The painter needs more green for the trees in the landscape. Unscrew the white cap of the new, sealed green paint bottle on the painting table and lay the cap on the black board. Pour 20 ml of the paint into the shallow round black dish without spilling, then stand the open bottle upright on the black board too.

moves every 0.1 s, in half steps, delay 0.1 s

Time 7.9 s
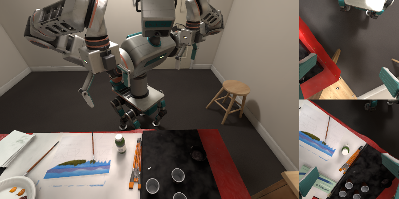C541 R464581345500600500568500573144e396540389 L549588420500600500568500573144e599553480

hold
R498494502 L498494502e495486508
R496480504498500498500e499472518 L496480504498500498500e486460521
R494462506e498448532 L496460506e473430536
R493444508496500496500e499426540 L493442508496500498500e463410545
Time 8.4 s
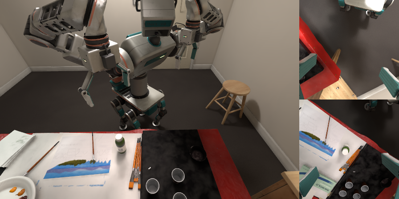C541 R464578345501600499568500573144e396537391 L548585420501600499568500573144e597548483

R493432508e503414540 L494430506496500498500e454402549
R496434502e506412534 L498434502e455408543
R498438500e508414529 L500436500e457416537
R500442500e506418525 L500442500e460424531
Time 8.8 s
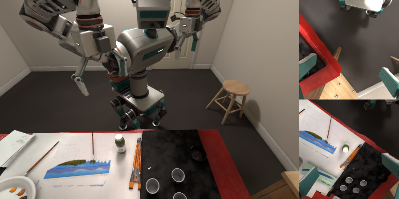C541 R463566346502600498568500573144e397522397 L547572421502600498568500573144e589532491

R500444500e507422521 L500444500e462430527
R500446500e507424521 L500446498e462432525
R502448498e509426519 L502448500e464436523
R502450498e511428517 L502450498e465438519
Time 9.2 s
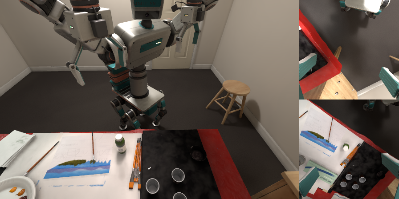C541 R463558346502600499568500573144e399509401 L547564421502600498568500573144e583520495

R502450498e511430515 L502452498e467442518
R502450496e513430515 L502452498502500500500e467442514
R502452496500500500500e515428515 L502452496e469444512
R504452496500500502500e519426515 L504452496502500502500e469444512
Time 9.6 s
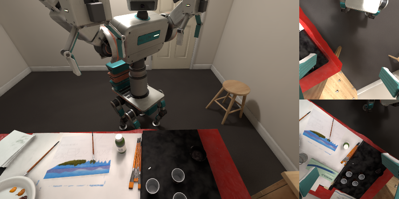C541 R463549346502600499568500573144e401497403 L547556421502600499568500573144e577510498

R504454496e523426514 L506454496e473446510
R506462496502500502500e523430512 L506464496e477450508
R504474494e518442507 L504476496502500502500e486460505
R504490494e512466501 L504490494e492476501
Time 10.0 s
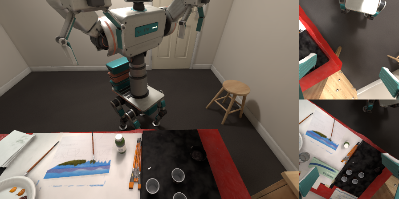C541 R464543345500600500568500573144e405485405 L548549420501600499568500573144e573502499

Re504486498 L502498496
hold
hold
hold
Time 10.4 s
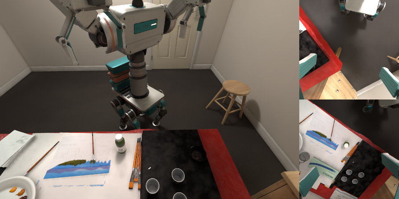C541 R464543345500600500568500573144e406484405 L549549420500600500568500573144e572501499

hold
hold
R504506498500496498500e489508491
R506514498498488494500e471522480
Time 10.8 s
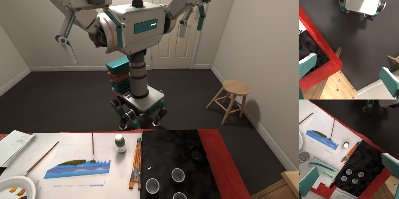C541 R464543345500600500568500573144e405484405 L549549420500600500568500573144e572501499

R512530497497476486500e445548460
R518546495498462478500e424574444
R525562492496452472500e416590438
R529570492496444466500
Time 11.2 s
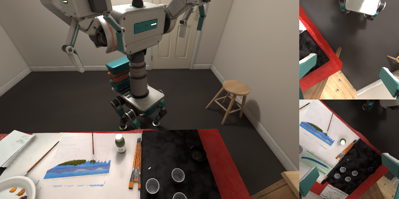C541 R467549344510599499553495584144e395494397 L549549420500600500568500573144e572501499

R533574492495440464500
R535576492495438462500
R535576492495438462500
R533578490495438462500
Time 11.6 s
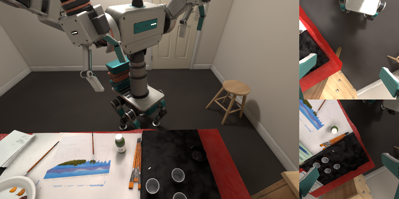C541 R472562343530595504519490598144e384510388 L549549420500600500568500573144e572501499

R533576492495440464500
R531576492495440464500
R531576492495440464500
R531578492495438464500
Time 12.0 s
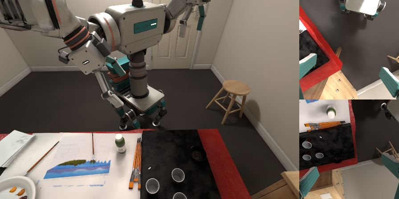C541 R478575341546587515482492598144e380527381 L549549420500600500568500573144e572501499

R531576492493438463500
R529574494491440463500
R523564494484444465500
R515556493476446466500
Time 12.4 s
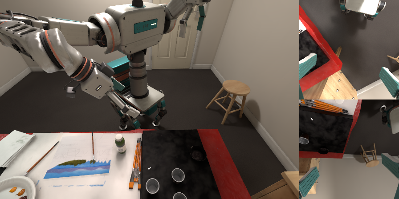C541 R482587340555578529449504586144e382536376 L549549420500600500569500573144e572501499

R507540492464452469500
R498530494454456473500
R494522496446460472500
R492518495442462474500
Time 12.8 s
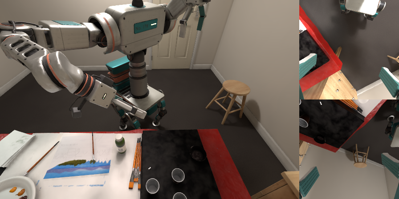C541 R483593339560575527431532565144e379545376 L549549420500600500569500573144e572501499

R492516495442462474500
R492516493442462474500e472648520
R492516493442462474500e480642525
R490516495442464474500
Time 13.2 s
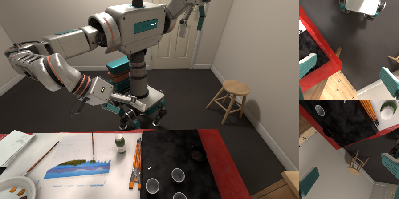C541 R481595338567572516427560534144e373567379 L549549420500600500568500573144e572501499

R488516495442464474500
R488514495442464474500
R488516495442464476500
R486518497441464478500
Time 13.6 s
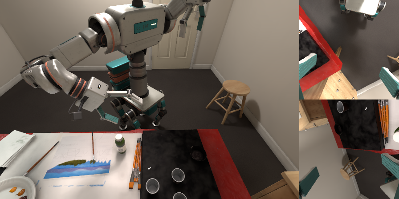C541 R480598337575565508435576496144e372585385 L549549420500600500569500573144e572501499

R476522500439470484500
R468526506437474487500
R453534509434482493500
R445538512434488497500
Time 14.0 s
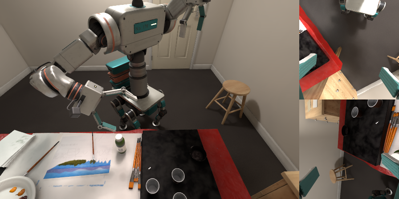C541 R475602338580560498445572459144e369597395 L549549420500600500569500573144e572501499

R437542515432494501500
R435542517432496503500
R433542517432498503500
R433542517432498503500
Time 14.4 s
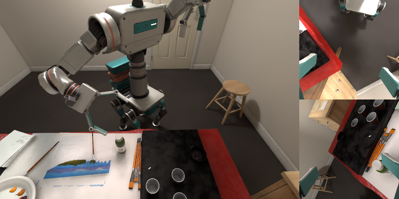C541 R464609340580555477446550432144e364610414 L549549420500600500568500573144e572501499

R433542517432498503500
R433540517431498505500
R437538517436498503500
R445534516442498504500
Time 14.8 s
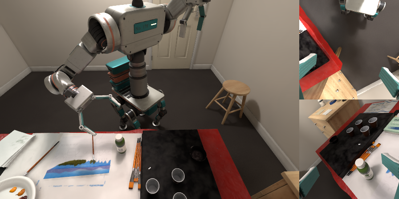C541 R453616343580544459447519418144e364620439 L549549420500600500568500573144e572501499

R457528511456498503500
R471518508468498502500
R484510505
hold
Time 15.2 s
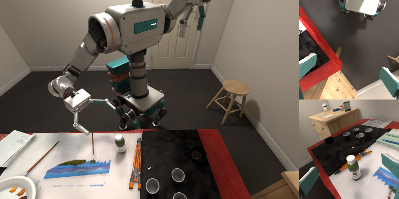C541 R447619345580535451447500415144e367624452 L549549420500600500569500573144e572501499

R498502500498500500500
hold
hold
R500500500
R504506500500500500460
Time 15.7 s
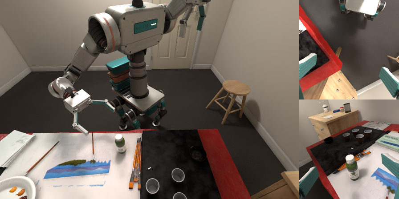C541 R447620345580534450447500415144e367624453 L549549420500600500569500573144e572501499

R508518497500500500460
R517542493500500500460
R527568488
R533590484500498500463
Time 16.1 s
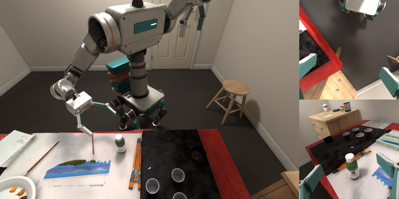C541 R449625344580534450447500415103e369626453 L549549420500600500568500573144e572501499

R539602483e540536497
R535594483
R529576486502500500500
R519548491
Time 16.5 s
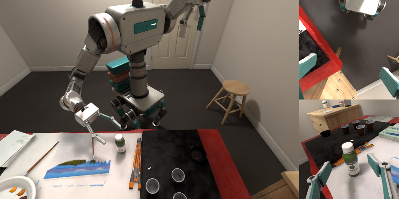C541 R455640341580534451448500415090e375631452 L549549420500600500569500573144e572501499

hold
hold
R500502500
hold
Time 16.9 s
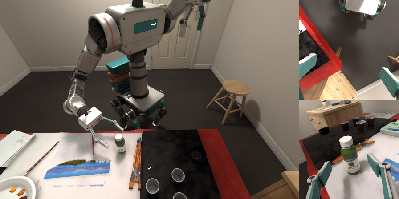C541 R456643341580534451448500415090e376632452 L549549420500600500568500573144e572501499

hold
R506504496500500500478
R515506491
R529512482
R540518475
R548522469
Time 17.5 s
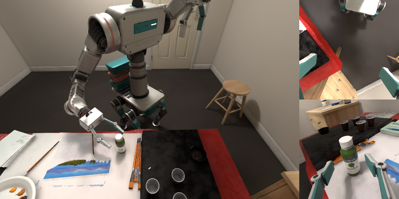C541 R460645338580534451448500415068e378633449 L549549420500600500568500573144e572501499

R548524469
R542520473
R532514480500502500500
hold
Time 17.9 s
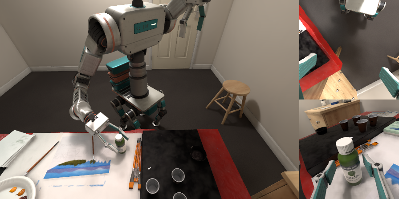C541 R467649334580534451448500415068e382636443 L549549420500600500569500573144e572501499

hold
hold
R502500500500500500464
hold
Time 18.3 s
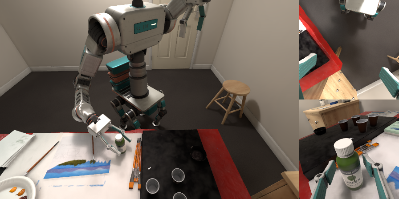C541 R468649333580534451447500415066e383636443 L549549420500600500568500573144e572501499

hold
hold
hold
hold
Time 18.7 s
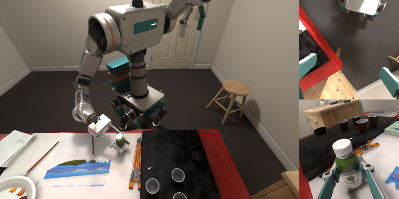C541 R468649333580534451447500415039e383637442 L549549420500600500568500573144e572501499

R498498500
R498488500
R498472500e498498496
R500444500
R500426500
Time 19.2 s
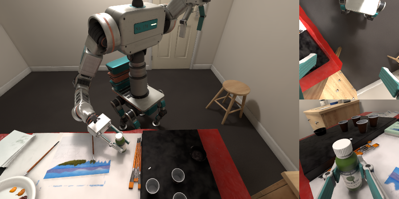C541 R468645333580534451447500415039e383636442 L549549420500600500568500573144e572501499

R500426500
R500442500
R500464500
hold
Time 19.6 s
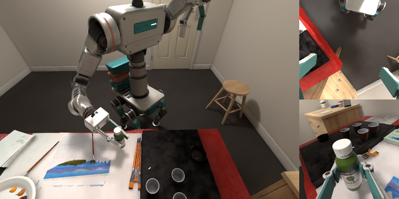C541 R468635333580535451447500415039e380634439 L549549420500600500568500573144e572501499

hold
hold
hold
R508496507 L500506498
R519490515 L500512498500500500460
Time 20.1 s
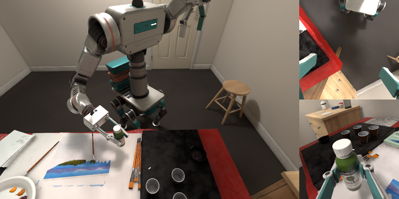C541 R468634333580534451447500415039e380634439 L549549420500600500568500573144e572501499

R538484533500496500500 L500524496500500500460
R555482550500494500500 L500536494500500500460
R573482567500486500500e514510507 L501548490500500500460
R588486581500480500500 L501554488500500500460
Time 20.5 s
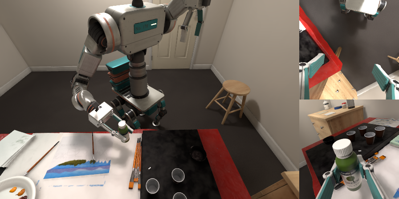C541 R476631340581534453450500413039e381635440 L549554419500600500569500573099e574503498

R598490589500472500500 L499558488500500500460
R600494593500468498500 L499560488500500500466
R599496595500466498500 L499562488
R599498595500466500500 L499562488
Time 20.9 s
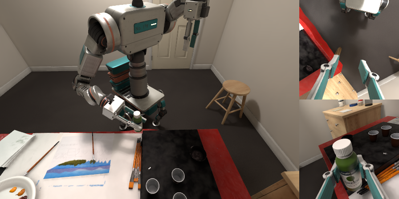C541 R492630355588534467464500407039e383636438 L548564417500600500568500573052e577508495

R601498596500466500500e525510466 L499562488
R601500596500466500500e531512462 L499562488
R601498596500466500500e537514459 L501562486
R599498595500466500500e541512455 L501562488
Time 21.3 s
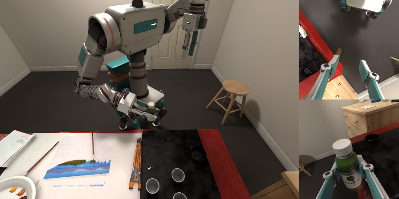C541 R509630371593534484482500402039e388638432 L548574415500600500568500573052e579513493

R599498595500464500500e548512451 L501562488
R599500595500464500500 L499562488
R600500593500466500500 L499560488
R599500595500466500500 L499560486
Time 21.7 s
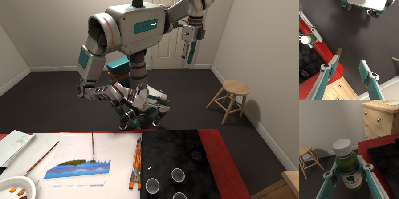C541 R526630387594534502502500400039e397640424 L548584413500600500568500573052e581519490

R597498595500466500500 L499562488
R598498593500466500500e585512458 L499560488
R590498587500468500500 L499558490
R581498576500472500500 L501550490
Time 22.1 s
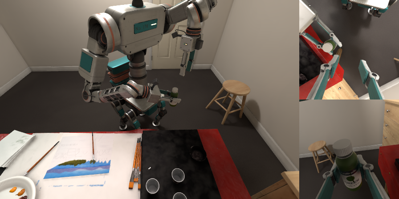C541 R542630402592534519521500402039e410642417 L548594411500600500569500573052e581525488

R560500558500478500500 L501538492
R541500541500486500500 L500526494
R522500522500492500500
hold
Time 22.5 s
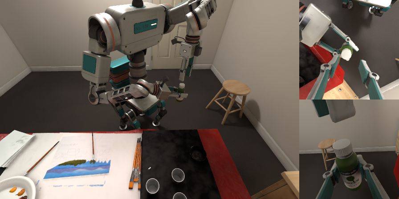C541 R550630410589534529531499405039e418642414 L548600409500600500569500573052e582528486

R504500502
hold
hold
L500508500
L500518500
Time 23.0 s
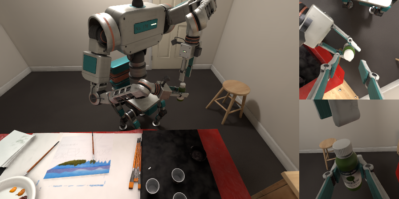C541 R551630410589534529531499405039e418642413 L548600409500600500569500573052e582528486

L498536500
L498548502498500502500
L498554502
L500550502
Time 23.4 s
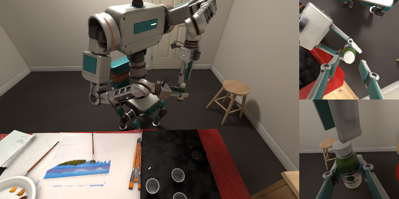C541 R551630410589534529531500405039e418642413 L548607410500600500568501573052e583532486

R500498500 L500540500
L498528500
hold
hold
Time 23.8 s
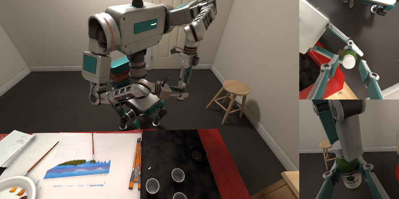C541 R551630410589534529531499405039e418642413 L548612410500600499568501573052e584535485

L500502500
L500502500500500500470
hold
L500500500
hold
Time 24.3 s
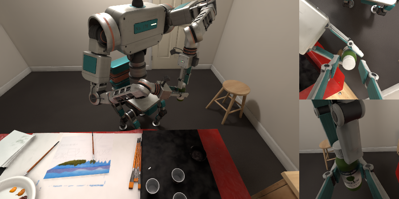C541 R551630410589534529531499405039e418642413 L548613410500600499568501573031e584535485

hold
hold
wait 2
L500500500500484500500
L500500500500466500500
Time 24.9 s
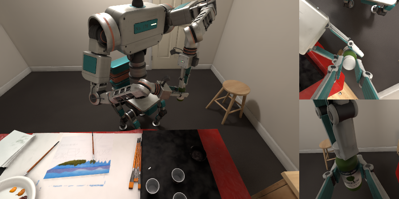C541 R551630410589534529531499405039e418642413 L548613410499600499568501573029e584535485

L500498500500444500500
R500500498500506500500 L502498500500422500500
R500500498500510500500 L500498500500402500500
L500498500502386500500
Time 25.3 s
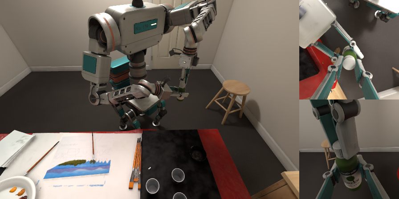C541 R551630410589534530532499405039e419642412 L548612410500600499538501593029e584535485

L500498500502372500500e504514500
L500498500502362500500
L502498500500356500500
L502496500500354502500
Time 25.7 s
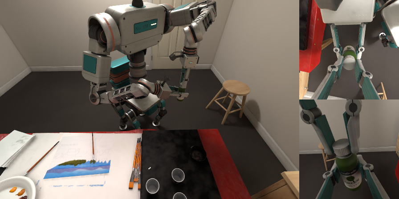C541 R551630410590534528530500404039e418642414 L548612410500600499474501596029e585538485

L500496500500354502500
L500496500502354502500
L500496500502354500500
L500494500502352502500
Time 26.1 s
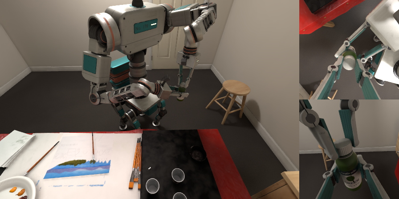C541 R551630410590534528530500404039e418642414 L548612410500600499411500546029e586540485

L500494500502352502500e504518498
L500494500502352502500
L500494500502354502500
L500494500500354502500
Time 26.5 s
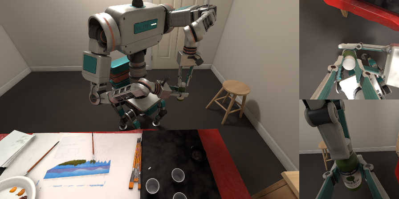C541 R551629410590535528530500404039e419642414 L548612410500600499407500464029e586543485

L500494502500354502500
R500504502 L502494502500352502500e504524496
L502494500502354502500
L500494500502354502500
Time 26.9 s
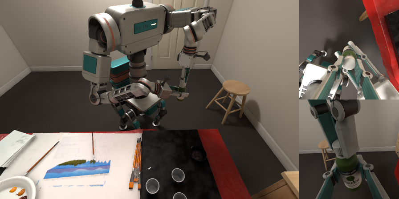C541 R551629410590535527530499404039e419642413 L548611410500600499464499407029e587546485

L500494500502354502500
L500494500500352502500
L500494500500352502500
L500494500500356502500
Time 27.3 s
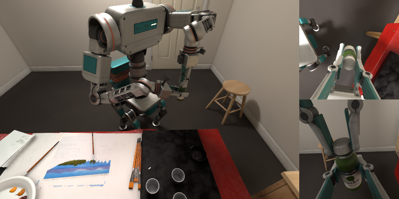C541 R551629410590535527530499404039e419642414 L548611410500600499544499410029e587550484

L500494500500372502500
L500494500500396502500e500524498
L500500502502434500500
L500502500502466500500
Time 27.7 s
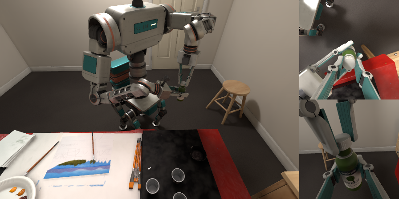C541 R551630410590534528530499404039e418642414 L548610410499600499592500460029e588554484

R500500500500498500500
hold
hold
hold
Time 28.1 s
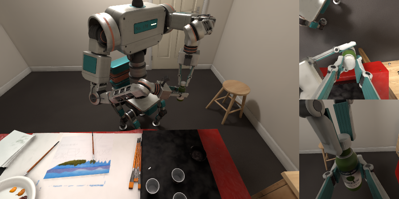C541 R551630410590534528530499405039e418642414 L548610410500600500595500469029e587554484

L500496500
L500488500
L500476500
L500466500498504500500
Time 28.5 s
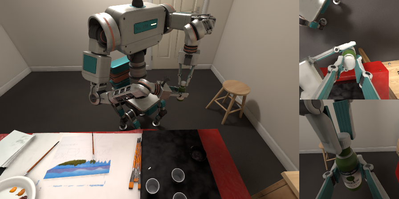C541 R551630410590534528530499405039e418642414 L548609410500600500595500469029e587553484

R498498496 L500462494496512498500
R499500490 L503464488494524496500
R496500472500506500500 L504476476492540493500
R494502449500512500500 L506488468491554491500
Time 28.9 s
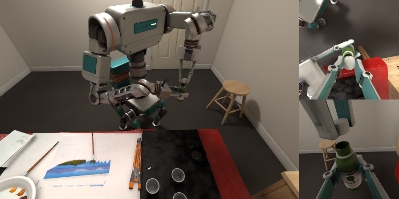C541 R550630409590534528530499405039e418642413 L548603408501600497591497458029e586549484

R488500419500518500500e492500501 L507500460487566489500
R483502397500524500500e492500499 L507504458485572487500
R481502378500528500500 L509508457483576487500
R481502370500532500500 L507508454483578487500
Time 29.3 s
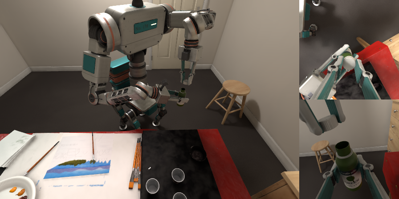C541 R548630394592534517519500402039e417642413 L550603401505599488567488427029e585547483

R480500366500532500500 L509508455483578489500
R480500366500532500500 L507508454485578489500
R480502366500532500500e509496493 L507508456485578487500
R479502368500532500500 L507510456483578487500
